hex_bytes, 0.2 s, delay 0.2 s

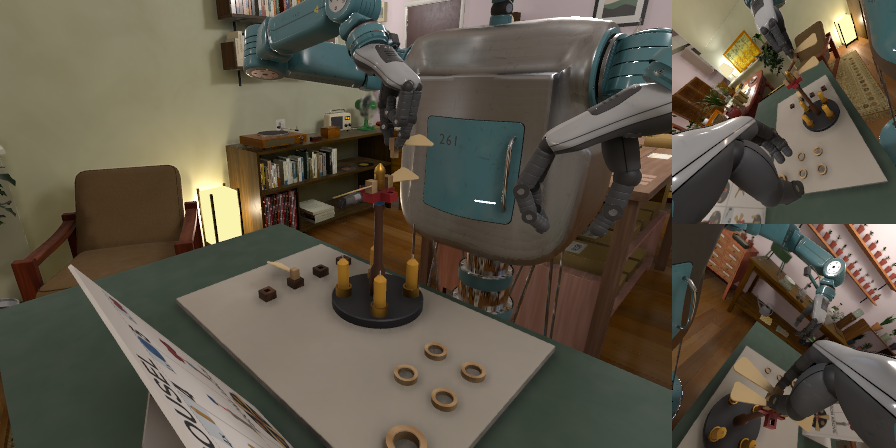R 90 97 625, -3 100 1, 51 2 -86, 2, tips 15 34 124, 16 57 126, 6 45 63. L 240 148 386, 0 100 0, 92 0 -38, 36, tips 15 -21 124, 24 -72 125, 7 -72 125. Base. Camera 382, -1 36 93, 100 2 0

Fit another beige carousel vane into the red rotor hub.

7E8889814805813B62FFF8008008008008008008008008008008008008008008009E7800800800800800800800800800800800800
